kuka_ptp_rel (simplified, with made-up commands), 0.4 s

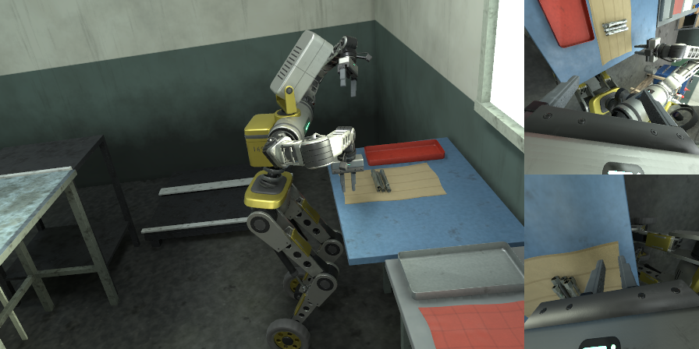R joints 121 50 -115 141 -78 75 -18, 276 -164 57, 0 0 -100, -98 -21 0, 24. L joints 16 96 29 118 -29 94 -144, 250 248 296, 1 -66 -75, -24 -73 64, 110. Torso joints 335. Base. Camera 465 -1599 897, -30 84 -46, 95 26 -15

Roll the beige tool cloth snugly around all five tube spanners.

R: PTP_REL {A1 -0.20, A2 -0.01, A3 -0.26, A4 0.02, A5 -0.39, A6 -0.20, A7 0.05}
L: PTP_REL {A1 13.65, A2 -15.27, A3 -10.69, A4 6.46, A5 3.31, A6 -3.96, A7 7.50}
SET_torso({t1 1.7})
